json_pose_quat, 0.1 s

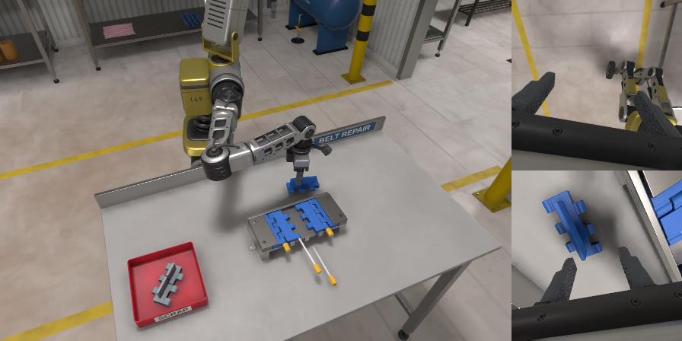R 269 -420 98, 0 0 -100, -10 -99 0, 59. L 294 416 345, 0 0 -100, 0 -100 0, 110. Base. Camera 23 -1255 985, 8 70 -71, 99 -12 0
{"right": {"position": [0.269, -0.420, 0.098], "rotation": [0.002, 0.999, -0.052, -0.001], "gripper": 0.059}, "left": {"position": [0.294, 0.416, 0.345], "rotation": [0.000, -1.000, 0.000, 0.000], "gripper": 0.110}, "base": [0.000, 0.000, 0.000]}

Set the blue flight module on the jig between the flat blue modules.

{"right": {"position": [0.294, -0.399, 0.098], "rotation": [0.000, 1.000, 0.000, -0.001]}}
